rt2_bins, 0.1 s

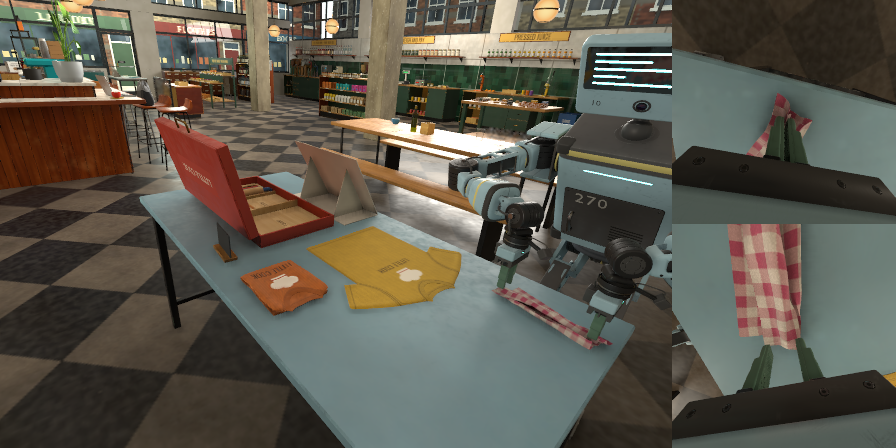R 520 -97 38, 1 0 -100, 100 1 1, 33. L 540 138 25, 1 0 -100, 100 1 1, 3. Base. Camera 1462 234 588, -59 -69 -41, -77 64 4

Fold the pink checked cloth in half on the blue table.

0 125 127 128 128 128 128 241 128 128 128 128 128 128 254 128 128 128
